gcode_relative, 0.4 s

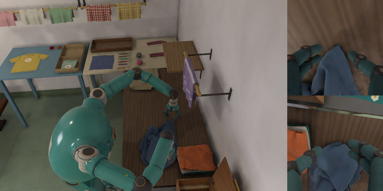R 482 -152 930, 0 0 -100, -98 -19 0, 50, tips 0 -34 146, 12 33 147, -12 33 147. L 575 299 824, -1 1 -100, 89 -45 -2, 50, tips 0 34 145, 12 -33 147, -12 -33 147. Base. Camera 376 -932 2170, 0 74 -67, 100 -4 -5

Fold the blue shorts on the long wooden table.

T1 G91 G1 X0.0 Y0.0 Z0.0 A0.0 B0.0 C0.0 S50.5
T2 G91 G1 X-2.8 Y-6.0 Z2.8 A-0.7 B-0.8 C10.5 S50.7
